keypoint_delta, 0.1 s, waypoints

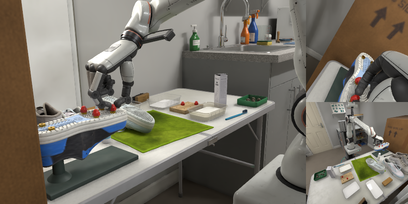R -119 214 778, -7 99 -9, -73 -11 -68, 2, tips 24 48 154, 26 81 156, 10 62 97, -14 58 86, -31 57 78. Base. Camera 1072, -1 24 97, 100 3 0

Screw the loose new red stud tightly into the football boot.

R506500496491500502491501518t502506497i501494498m500501497r499501497l500500498 B500500500
